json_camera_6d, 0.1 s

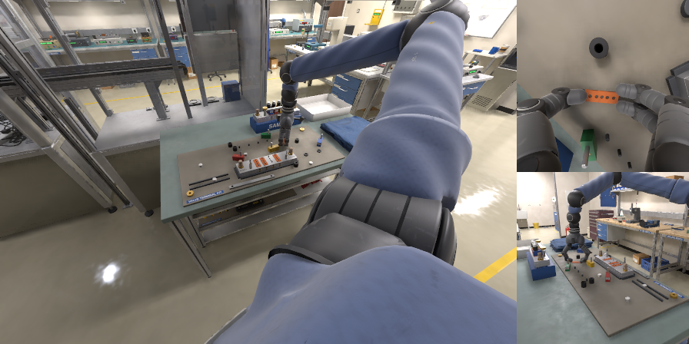R 146 -175 997, 0 72 70, -21 68 -70, 44, tips 0 -36 160, 15 29 159, -15 32 160. Base. Head -48 44. Camera 586, 0 -72 -70
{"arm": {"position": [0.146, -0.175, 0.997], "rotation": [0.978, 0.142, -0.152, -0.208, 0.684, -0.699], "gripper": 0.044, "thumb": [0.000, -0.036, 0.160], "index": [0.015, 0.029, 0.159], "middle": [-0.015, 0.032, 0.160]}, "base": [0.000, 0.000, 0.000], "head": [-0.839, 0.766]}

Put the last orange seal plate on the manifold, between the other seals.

{"arm": {"position": [0.146, -0.176, 0.994], "rotation": [0.978, 0.141, -0.152, -0.207, 0.684, -0.700], "gripper": 0.030, "thumb": [0.000, -0.034, 0.159], "index": [0.015, 0.029, 0.159], "middle": [-0.015, 0.028, 0.159]}, "base": [0.000, 0.000, 0.000], "head": [-0.838, 0.766]}
